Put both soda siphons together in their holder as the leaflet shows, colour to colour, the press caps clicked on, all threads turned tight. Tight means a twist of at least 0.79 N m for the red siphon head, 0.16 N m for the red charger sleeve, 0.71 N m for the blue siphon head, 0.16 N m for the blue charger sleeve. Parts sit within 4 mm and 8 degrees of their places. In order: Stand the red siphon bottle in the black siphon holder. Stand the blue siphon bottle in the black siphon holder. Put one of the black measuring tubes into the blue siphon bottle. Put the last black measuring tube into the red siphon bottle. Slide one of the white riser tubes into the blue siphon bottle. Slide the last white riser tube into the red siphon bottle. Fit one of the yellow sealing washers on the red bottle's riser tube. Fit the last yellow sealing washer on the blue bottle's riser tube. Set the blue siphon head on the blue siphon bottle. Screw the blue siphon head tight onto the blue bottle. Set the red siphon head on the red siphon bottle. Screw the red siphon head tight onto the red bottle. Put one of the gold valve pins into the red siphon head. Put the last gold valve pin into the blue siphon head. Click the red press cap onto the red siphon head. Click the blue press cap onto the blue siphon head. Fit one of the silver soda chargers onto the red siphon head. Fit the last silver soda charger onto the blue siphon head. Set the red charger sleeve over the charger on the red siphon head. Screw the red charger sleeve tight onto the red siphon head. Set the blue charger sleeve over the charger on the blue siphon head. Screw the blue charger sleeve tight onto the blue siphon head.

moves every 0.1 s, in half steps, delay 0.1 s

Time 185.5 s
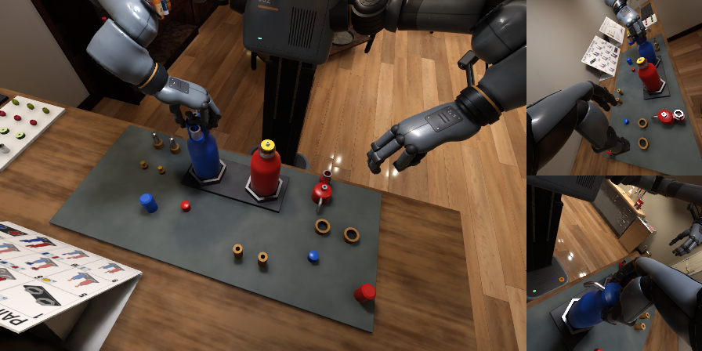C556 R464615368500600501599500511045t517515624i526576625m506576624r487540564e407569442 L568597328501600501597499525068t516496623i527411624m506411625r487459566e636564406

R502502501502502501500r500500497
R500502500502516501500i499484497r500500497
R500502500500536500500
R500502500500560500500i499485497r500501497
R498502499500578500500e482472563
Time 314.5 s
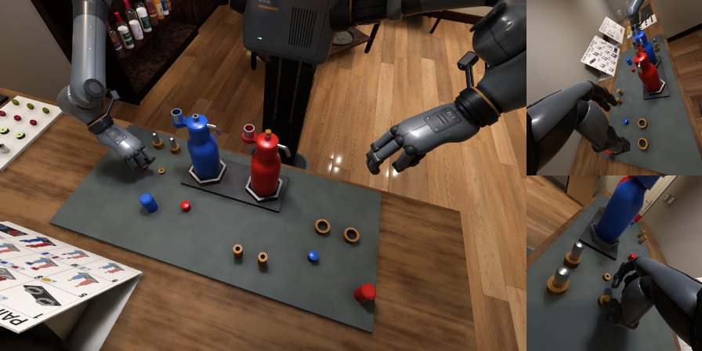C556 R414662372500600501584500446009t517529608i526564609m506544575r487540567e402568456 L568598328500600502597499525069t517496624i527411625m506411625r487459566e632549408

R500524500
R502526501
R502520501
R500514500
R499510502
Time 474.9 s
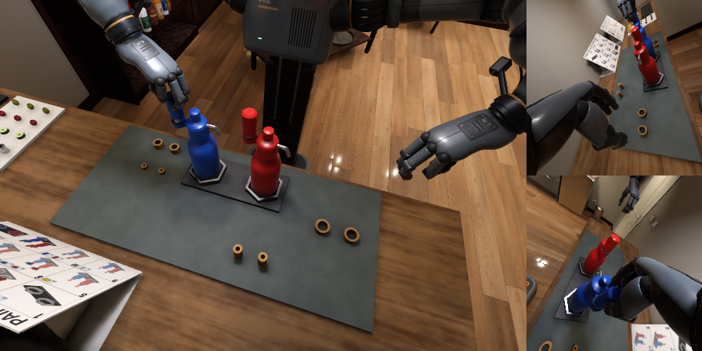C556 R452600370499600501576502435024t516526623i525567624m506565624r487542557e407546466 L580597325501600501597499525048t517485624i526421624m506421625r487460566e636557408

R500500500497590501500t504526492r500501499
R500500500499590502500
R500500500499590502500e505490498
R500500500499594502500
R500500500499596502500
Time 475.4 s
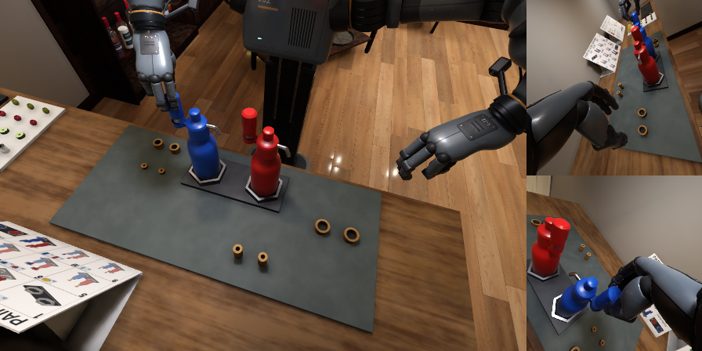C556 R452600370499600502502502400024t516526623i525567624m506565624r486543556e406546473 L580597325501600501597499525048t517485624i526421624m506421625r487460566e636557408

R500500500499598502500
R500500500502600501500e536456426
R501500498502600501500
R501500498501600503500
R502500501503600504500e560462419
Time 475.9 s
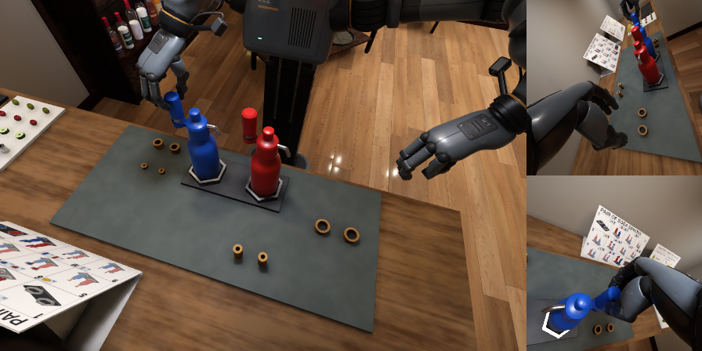C556 R452600370501600501416501446024t516526623i525567624m506565624r486543556e416535453 L580597325501600501597499525048t517485624i526421624m506421625r487460566e636557409

R502500501504598502500
R503500499504590502500
R502500501502580501500e554480447
R502500501502564501500t505526492e558470465
R502500501502548501500e556468476
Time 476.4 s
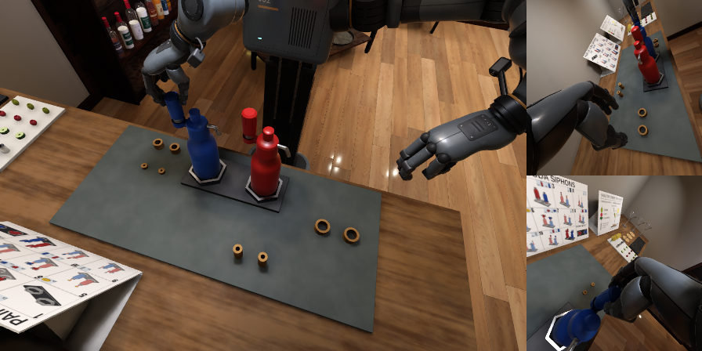C556 R452600370501600501401501517024t516526623i525567624m506565624r486543556e427530440 L580597325501600501597499525048t517485624i526421624m506421625r487460566e636557409

R503500499502528501500
R503500499
hold
hold
Rt502514496i499492498m500493498
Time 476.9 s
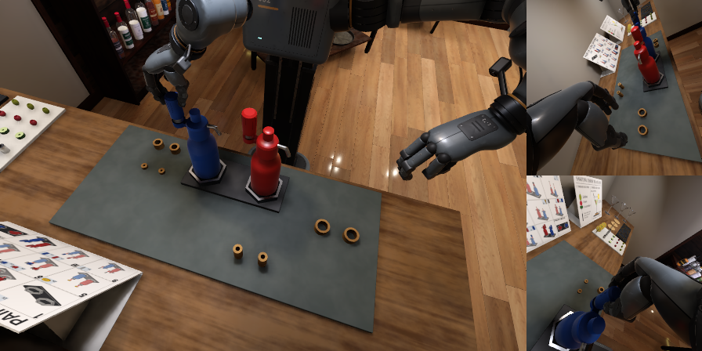C556 R452600370500600502406500533023t517526623i525567625m506565624r486543556e435526437 L580597325501600501597499525048t517485624i526421624m506421625r487460566e636557409

Rt500501500i500499500m500499500
Rt500499500i500501500m500501500
Rt500499500i500501500m500501500
Rt500499500i500502500m500502500
Rt500498500i500502500m500502500
Rt500493500i501508500m500509500r500499503
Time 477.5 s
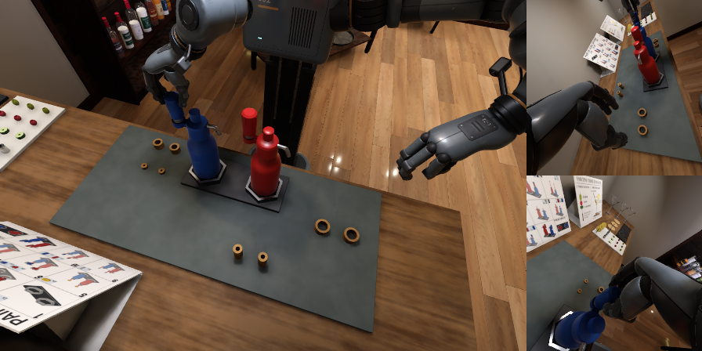C556 R452600370501600502406500533028t517524624i526570625m506567625r486543556e435526437 L580597325501600501597499525048t517485624i526421624m506421625r487460566e636557409

Rt500490500i501511500m500514500r500499505
Rt500492500i501507500m500510500r500499505
Rt500496500m500504500r500499505
Rr500499505
Rr500499505
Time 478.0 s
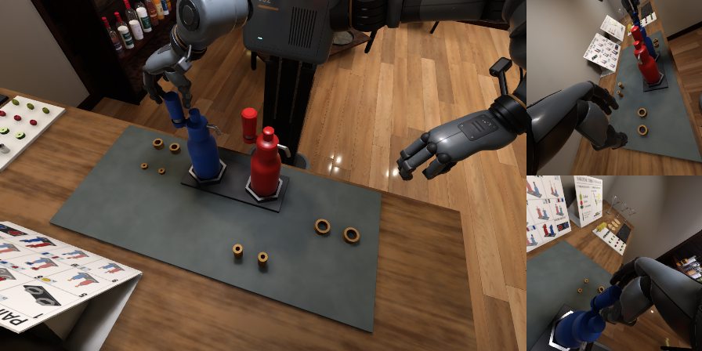C556 R453600370501600502406500533049t517514624i527579625m506580625r487541562e435526437 L580597325501600501597499525048t517485624i526421624m506421625r487460566e636557409

R500500500500492500500
R500500500500470500500
R497498501500444500500e475496534
R497498501500420500500
R499500502500406500500
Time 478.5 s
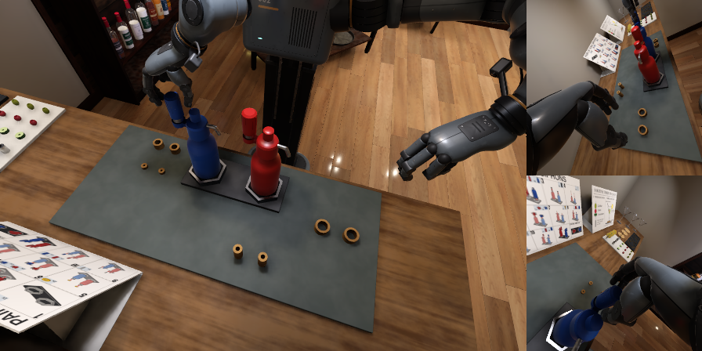C556 R452600369500600502401500511049t517514624i527579625m506579625r487540567e432526440 L581598324501600501597499525048t517485624i526421624m506421625r487460566e636557409

R499500502500398500500e437522573
R499500502498396499500
R499500502498396499500
R499500502500398500500e442550580
R498500499500398500500
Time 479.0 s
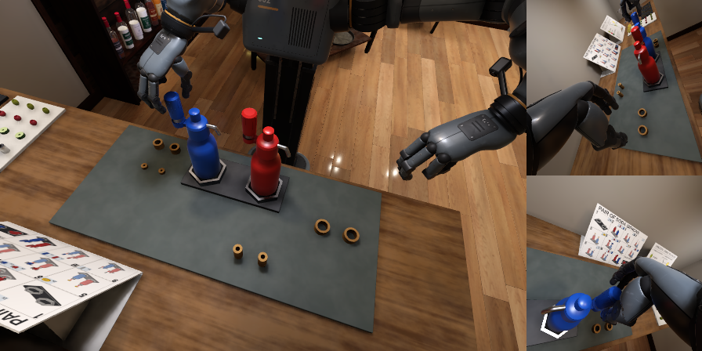C556 R452600370499600503440501420049t517514624i527579625m506579625r487540567e413536463 L580597325501600501597499525048t517485624i526421624m506421625r487460566e636557408

R500500500499398497500
R498500499499400497500
R498498499498406499500e489518528
R498500499498410499500
R499500497501414498500
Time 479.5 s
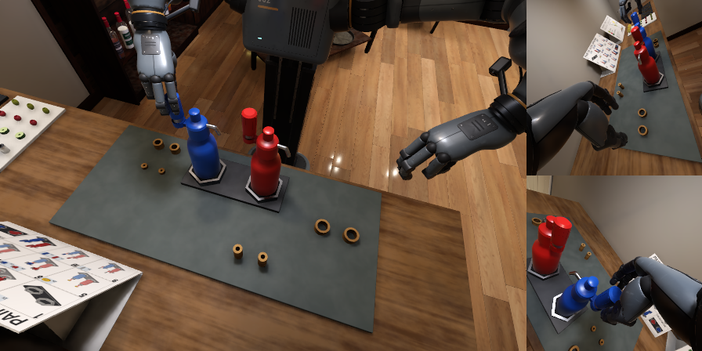C556 R452600370498600501519502402049t517514624i526579625m506579625r487540567e407543474 L580597325501600501597499525048t517485624i526421624m506421625r487460566e636557409

R499500497503412499500e493518467
R501498498501408498500e491528450
R500500500502404496500
R500500500501398498500
R503500499501402498500
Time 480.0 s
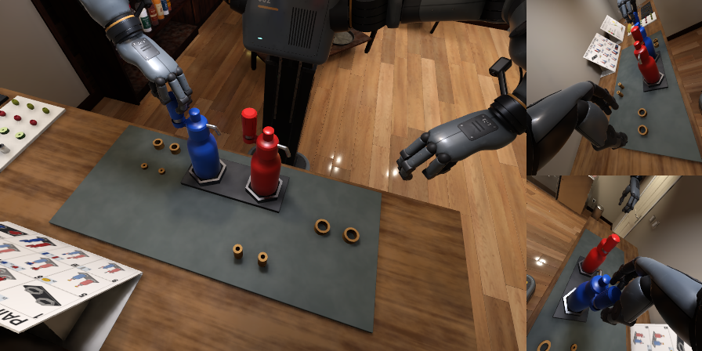C556 R452600370498600499591501459049t517514624i526579625m506579625r487540567e407548460 L580597325501600501597499525048t517485624i526421624m506421625r487460566e636557409

R504500500503412499500e521508420
R504500500503426499500
R502498501503442499500
R501500503503464499500
hold
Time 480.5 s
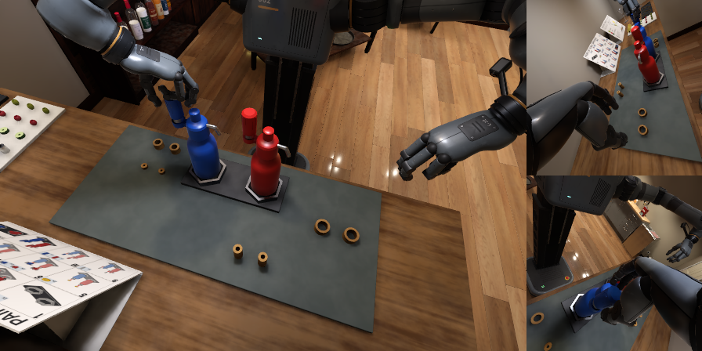C556 R453600369500600499596500527049t517514624i526579625m506579625r487540567e411550445 L581597325501600501597499525048t517485624i526421624m506421625r487460566e636557409

R499500502502496501500
hold
Rt500501500i500499500m500499500
Rt500505500i500495500m500495500
Rm500495500
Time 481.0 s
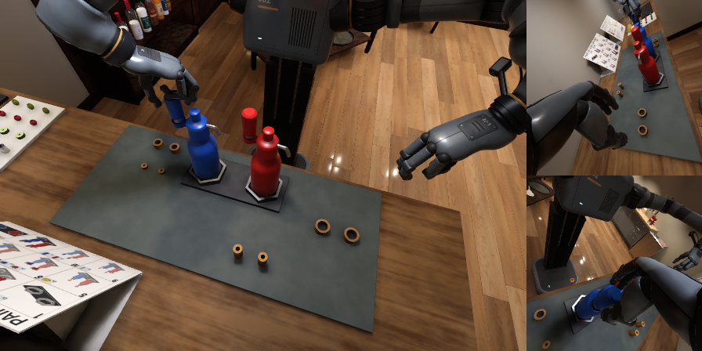C556 R453600370500600499595500530048t517515624i526579625m506579625r487540567e411550444 L580597325501600501597499525048t517485624i526421624m506421625r487460566e636557409

Rt500505500i499495500m500495500
Rt500504500i499494500m500495500
Rt500504500i499494500m500495500
Rt500504500i499494500m500495500
Rt500504500i499494500m500495500
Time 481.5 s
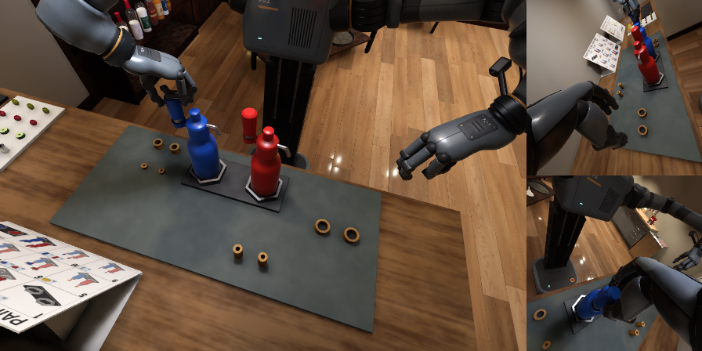C556 R453600370500600499595500530032t517521624i526570625m506570625r487540567e411550444 L580597325501600501597499525048t517485624i526421624m506421625r487460566e636557409

Rt500504500i499494500m500495500
Rt500499500i500499500m500495500
Rm500495500
Rt500507499i499494499m500498499
Rt501518496i499489497m500495497r500500498
Rt502522494i499487496m500493496r500500497
hold
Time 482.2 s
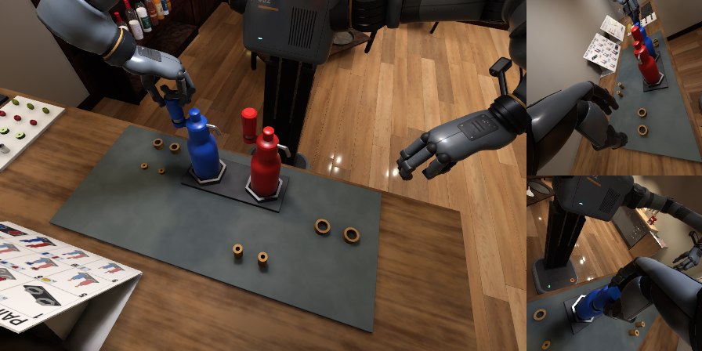C556 R453600370500600499595500530025t517524624i525566625m506564624r487541565e411550444 L580597325501600501597499525048t517485624i526421624m506421625r487460566e636557409

R500500500500512500500t502520495m500492497r500500497
R500500500500528500500i499487496r500500497
R500500500500548500500e487488541
R499500502500566500500r500500497
R499500502500580500500
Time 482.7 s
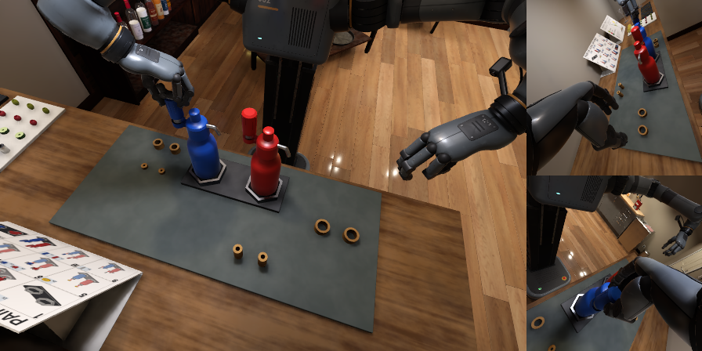C556 R453600369499600500600501504024t516524624i525566625m506564624r487541561e410549449 L580597325501600501597499525048t517485624i526421624m506421625r487460566e636557409

R500500500498588499500t503521494r500501497
R498500499498590499500t504524493i499486496m500491497e488490576
R497500501500592500500t505526492i499485495m500490496r500501498
R499500502499592502500t505527491i499484495m500489495r500501498
R500500500499590502500
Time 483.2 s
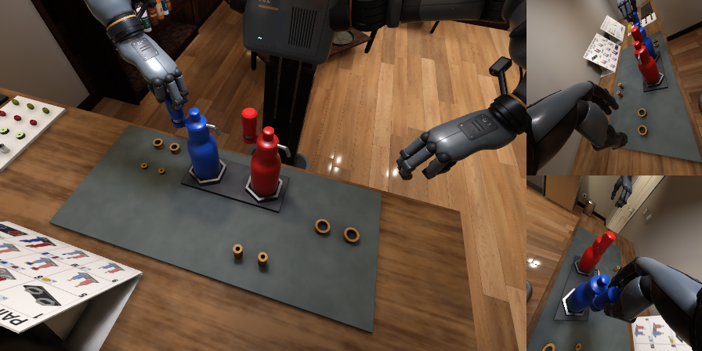C556 R452600370499600501570502428024t516525623i525566625m506564624r487542558e406547467 L580597325501600501597499525048t517485624i526421624m506421625r487460566e636557409

R500500500498584499500m500489496r500501499
R500500500498578499500
R500500500499566502500
R502500501499552502500e506490489
R502500501499534502500
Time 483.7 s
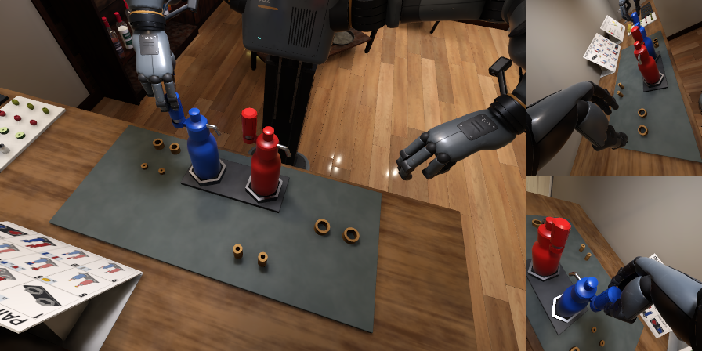C556 R452600370499600501506501400024t516525623i525566625m506564624r486543556e405547473 L580597325501600501597499525048t517485624i526421624m506421625r487460566e636557409

R500500500
R500500500502504501500
hold
R500500500
Rt503514497i499491498m500494498
Rt500501500i500500501m500499500
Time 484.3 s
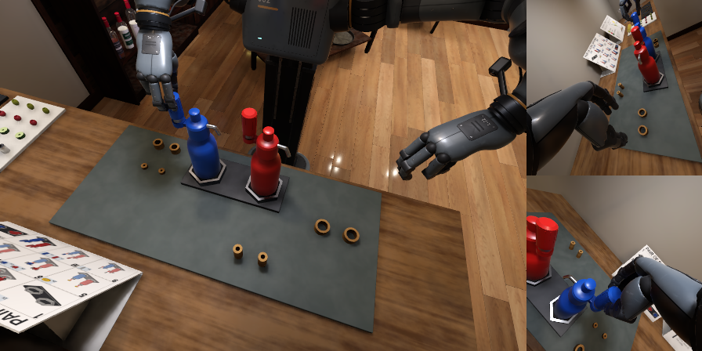C556 R452600370499600502495502400024t516525623i525566625m506564624r486543556e406546471 L580597325501600501597499525048t517485624i526421624m506421625r487460566e636557409

Rt500499500i500501500m500501500
Rt500499500i500502500m500502500
Rt500499499i500502499m500502499
Rt500498500i500503500m500503500
Rt501493500i501508500m500510500r500499504
Rt501491500i501510499m500512500r500499505
Rt501494500i501508499m500509500r500499505
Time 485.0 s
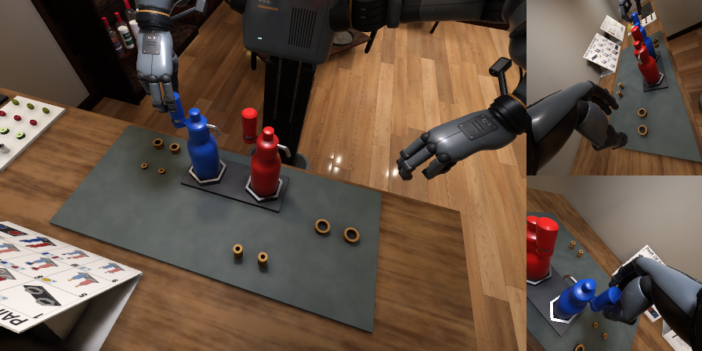C556 R453600370499600502495502400042t516517623i526575625m506575624r487542559e406546471 L580597325501600501597499525048t517485624i526421624m506421625r487460566e636557409

Rr500499505
Rr500499505
Rr500499504
R500500500500488500500
R500500500500466500500r500500501
